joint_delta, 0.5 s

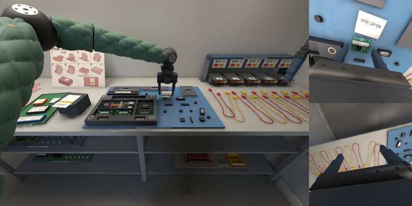R joints 6 110 16 119 -61 98 -147, 524 -511 1104, 0 0 -100, 0 100 0, 110. L joints 116 16 -114 92 -65 74 67, 781 -74 907, 0 0 -100, -1 -100 0, 69. Torso joints 478. Head 0 33. Camera 149 -5 1256, 83 0 -56, 0 -100 0

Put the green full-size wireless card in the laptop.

R500500500500500500500500 L496499497501497496506500
